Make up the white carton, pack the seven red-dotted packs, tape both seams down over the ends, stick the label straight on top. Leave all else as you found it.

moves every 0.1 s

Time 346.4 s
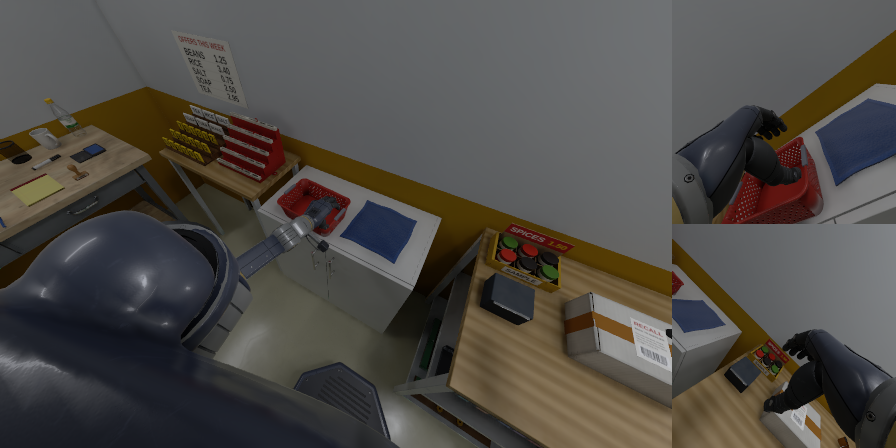C552 R631596260507593537518462591084t515497625i521596625m504596625r487596621l473596607e589602165 L498659387531582548456557431063t515492625i521414626m504415625r488414621l473416610e422618285 E531552

L452526533500499500500
L452526533l500499500
L453526533l500499500
L455525532
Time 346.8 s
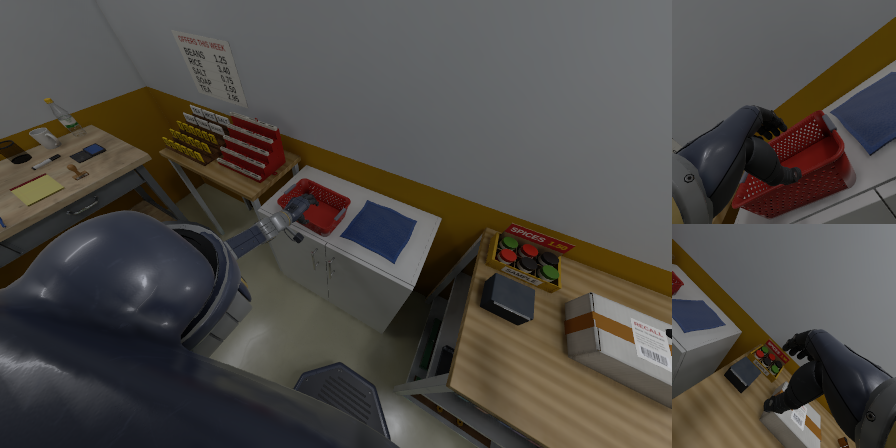C552 R631595260507593537518462591084t515497625i521596625m504596625r487596621l473596607e589602165 L477671403531582548456557431063t515492625i521414626m504415625r488414621l474416611e418610298 E531552

L463521525l499498499
L474514517l499498499
L486507508
Ll500499500
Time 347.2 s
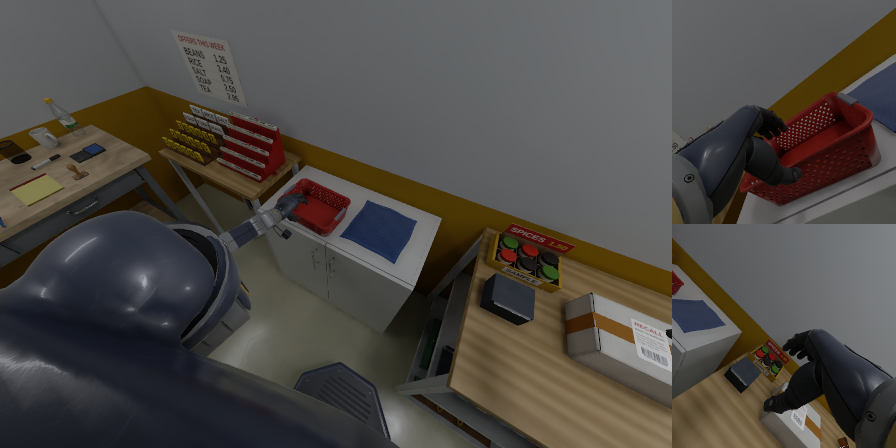C552 R631595260507593537518463591084t515497625i521596625m504596625r487596621l473596607e589602165 L468677409531582548456557431063t515492625i521414626m504415625r488414621l474417611e421608306 E531552

Ll500499500
hold
Ll499498499
hold
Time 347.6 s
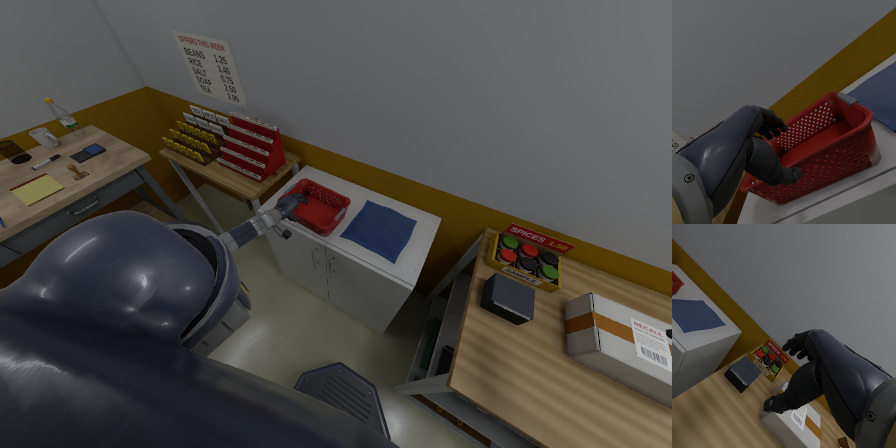C552 R631595260507593537518462591084t515497625i521596625m504596625r487596621l473596607e589602165 L468677409531582548456557431063t515492625i521414626m504415625r488414621l474417611e421608306 E531552

L500500499
L500500499l500499500
L500500499l499494498
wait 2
Ll500499500
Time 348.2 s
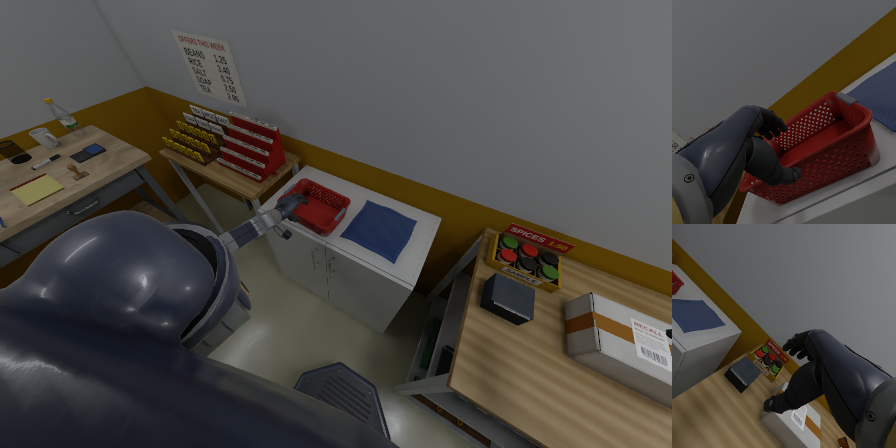C552 R631595260507593537518462591084t515497625i521596625m504596625r487596621l473596607e589602165 L468677409531582548456557431063t515492625i521414626m504415625r488414621l474416611e421608306 E531552

L500505500
L500516500
L500524500500501500500l499498499
L501527501500502499500l499498499
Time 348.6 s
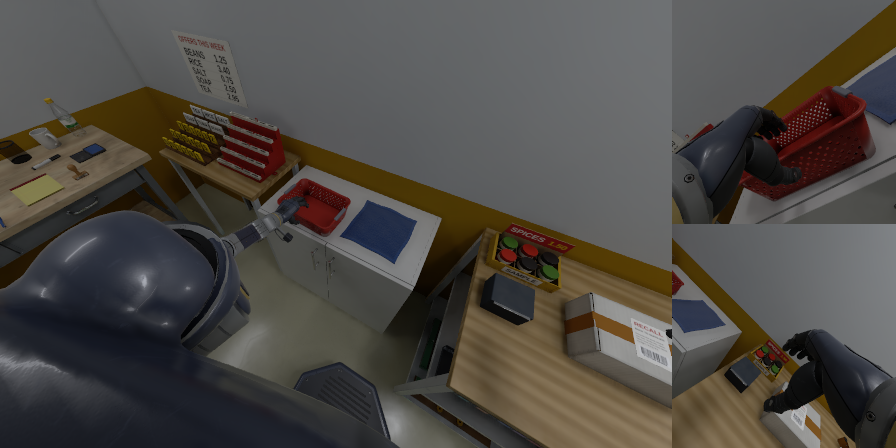C552 R631595260507593537518462591084t515497625i521596625m504596625r487596621l473596607e589602165 L468683409531582548455557431063t515492625i521414626m504415625r488414621l474415610e426610309 E531552

L501525501
L500522500500501500500l500499500
L499514500l500499500
L499505499
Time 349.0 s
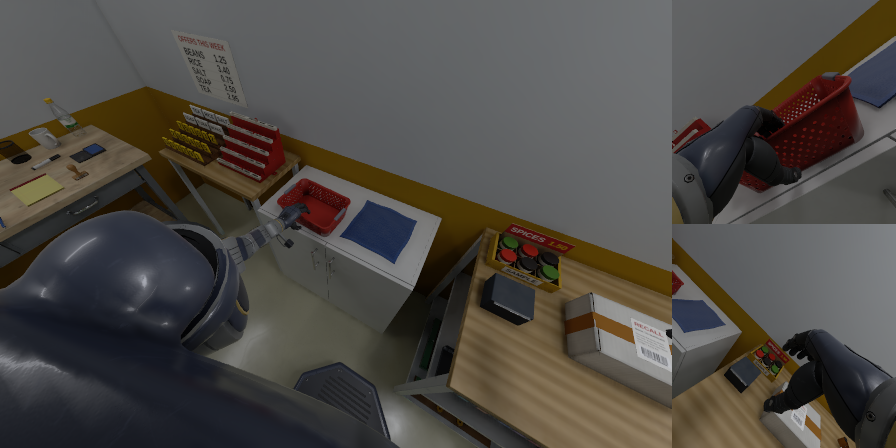C552 R631595260507593537518463591084t515497625i521596625m504596625r487596621l473596607e589602165 L468693410533582547454558432063t515492625i521414626m504415625r488414621l474416611e439613315 E531552

L499501499l499498499
Ll499498499
hold
Lt500496500i500505500m500505500r500505500l499497498
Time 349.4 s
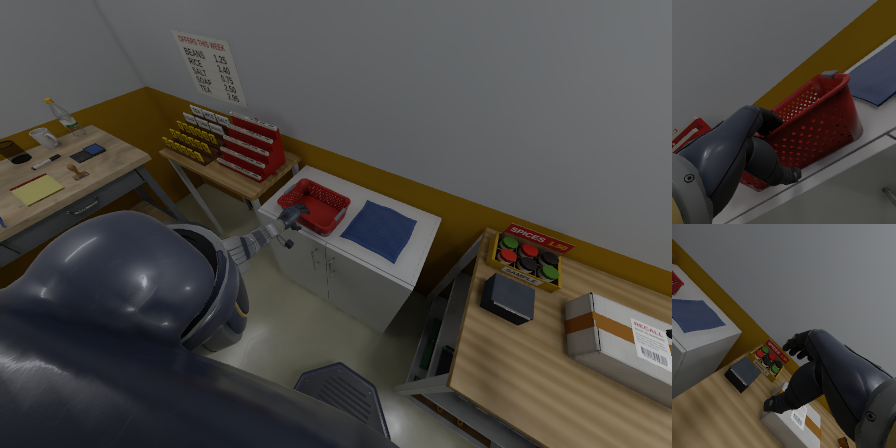C552 R631595260507593537518462591084t515497625i521596625m504596625r487596621l473596607e589602165 L468693410533582547454557432063t515492625i521414626m504415625r488414621l474417611e440613316 E531552

L500499499l499497498
Li500505500m500505500r500505500l499497498
Lt500497500i500505500m500505500r500505500l499497498
Lt500496500i500505500m500505500r500505500l499497498
